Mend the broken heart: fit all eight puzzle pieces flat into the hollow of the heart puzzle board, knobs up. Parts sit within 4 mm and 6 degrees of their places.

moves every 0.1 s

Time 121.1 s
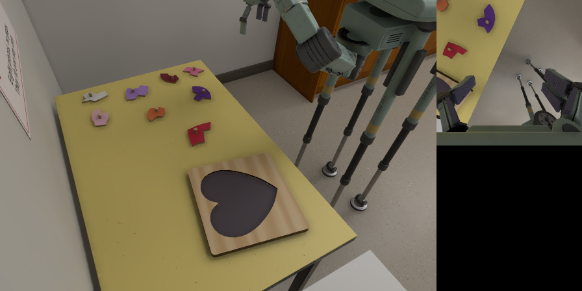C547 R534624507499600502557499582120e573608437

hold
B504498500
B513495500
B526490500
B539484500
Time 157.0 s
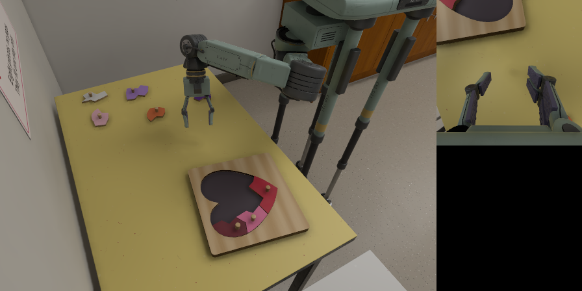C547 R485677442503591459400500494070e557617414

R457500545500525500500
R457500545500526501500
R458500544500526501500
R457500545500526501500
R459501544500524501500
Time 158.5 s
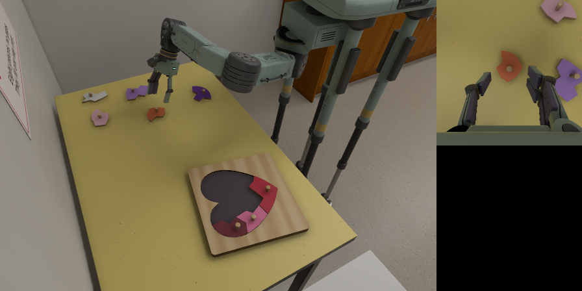C547 R448681482473591468424500565070e520621429

R493514492500500500460
R491519491500500500460
R492520492500500500460
R495517495
R497511497
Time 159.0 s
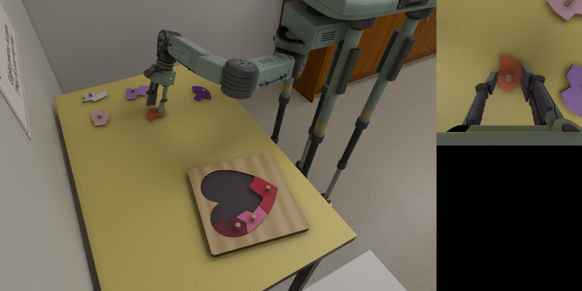C547 R444691478473591469424500565042e518626428

R499505499
hold
hold
hold
R500500500500500500473
hold
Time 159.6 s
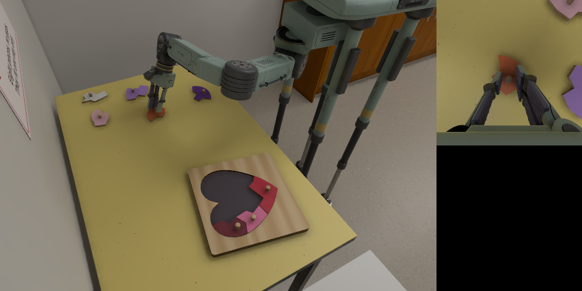C547 R444692477473591469424500565026e518627428

hold
hold
hold
hold
hold
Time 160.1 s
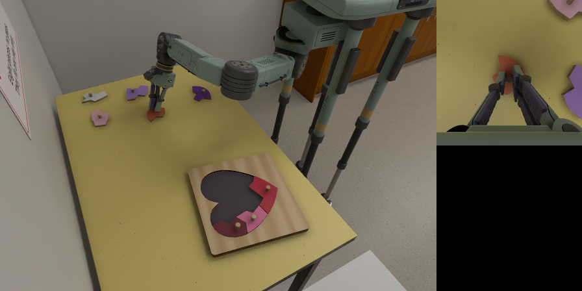C547 R444692477473591469424500565013e518627428

hold
R502494497
R505484491500501500500
R510477482500502500500e522494487
R517477471500504500500
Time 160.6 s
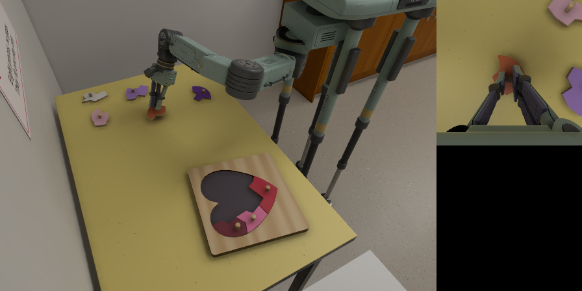C547 R446686473472591469426500567012e524625425

R522481460500505500500
R527485451500505500500
R529491449500506499500
R530496448500506499500
R530499448499506500500
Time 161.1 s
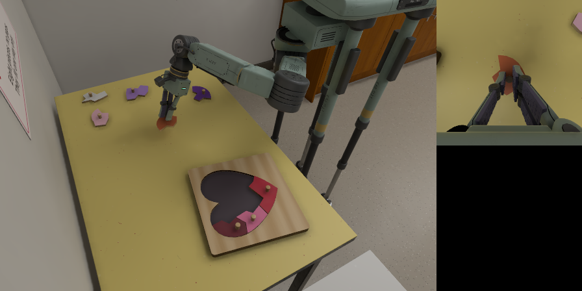C547 R461679448469591473433500574012e554626412

R530500447499506500500
R529500449500506500500
R529501448500506500500
R530500447500506500500
R530500448500506499500
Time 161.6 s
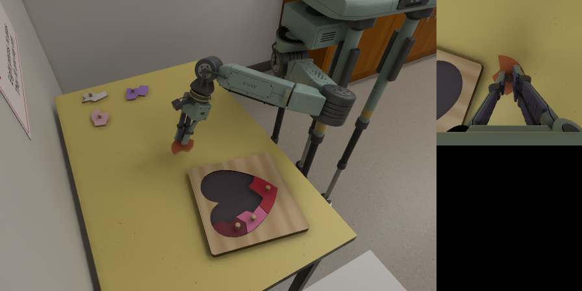C547 R478679419465591476443499582012e586634410

R529500449499506499500
R529500448499506500500
R530500447500506500500
R530500448500506500500
R530502448499506500500
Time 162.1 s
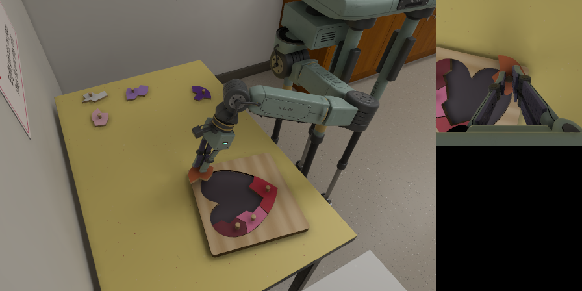C547 R494679390463591481453499588012e605642414

R530505447499506500500
R527508452499505500500
R525511457499505499500
R519511467499504499500
R513510478499502500500
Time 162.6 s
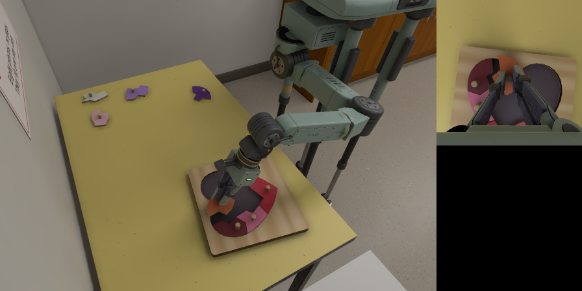C547 R509684365461591484462500592012e610649416

R506506489499501500500
R502503496
hold
hold
R500499500
hold
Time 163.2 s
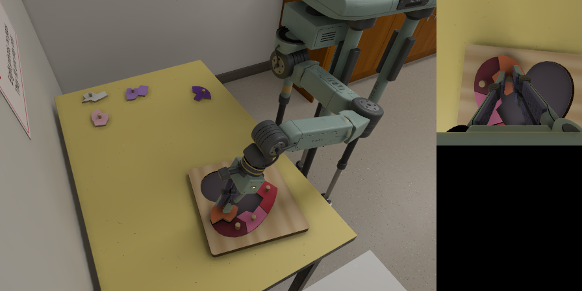C547 R511685362461591484463500593012e611650416

hold
R500499500
hold
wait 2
R500500501
R500501501
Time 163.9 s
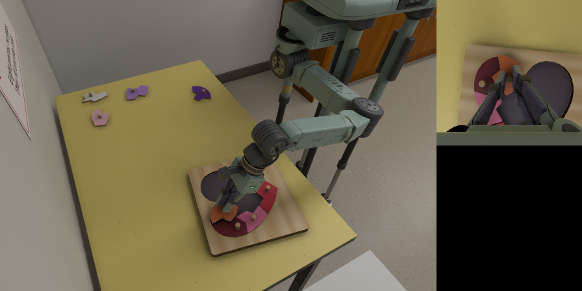C547 R511685362461591484463500593012e611650416

R500503501e499506499
R500504500500501500500e500507499
R500504500
R501504500
R500504500
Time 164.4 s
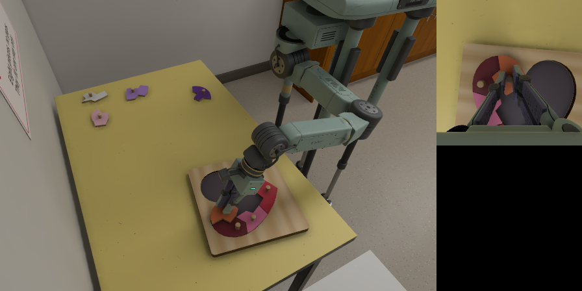C547 R511687362461591484463501593012e611652416

R500504500
R500503500
R500502500
R499502500
R499502500
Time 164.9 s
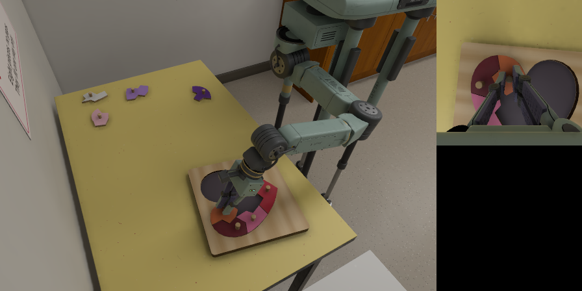C547 R510689362461591484463500593012e611653416

hold
hold
R500500500500500500511
hold
hold
hold
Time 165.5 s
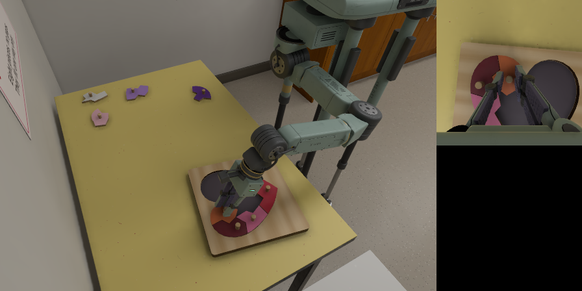C547 R510689362461591484463500593024e611653416

R500498500
R500490500
R500481501
R496478505
R490481510500499500540
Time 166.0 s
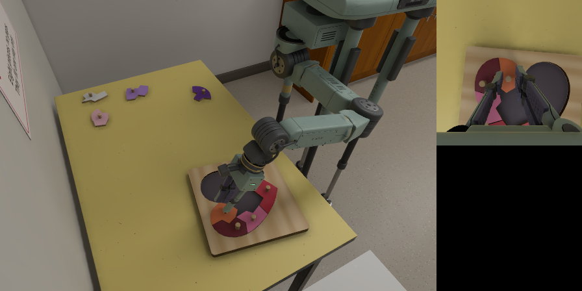C547 R510682363461591484463501593024e610649416

R480485521500499500540
R470488531500499500540
R463493539500499500540
R460498543500498500534
R457500546500498501500
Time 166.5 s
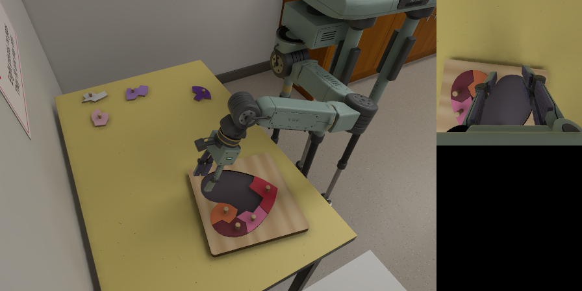C547 R493677381462591483461501592053e602643412

R457500546500498501500
R457500546
R456500546500499500500
R456500547500498501500
R457500547500498501500
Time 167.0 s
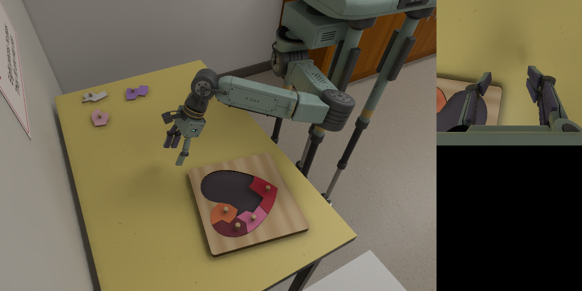C547 R469677406462590481457501590069e581637408

R457499547
R457500546500498501500
R457500545
R457500546501498501500
R458500544
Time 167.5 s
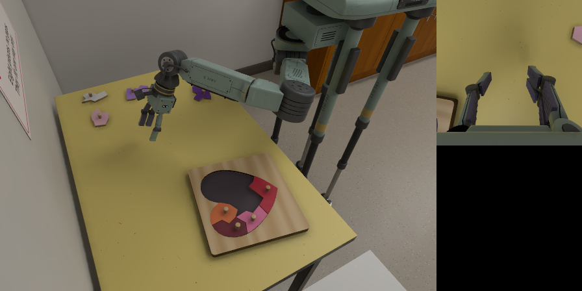C547 R445677431462590480454500589069e553631411

R457499546500499500500
R458500545499498500500e446497522
R457499546500498501500
R458500545
R457500546500499501500
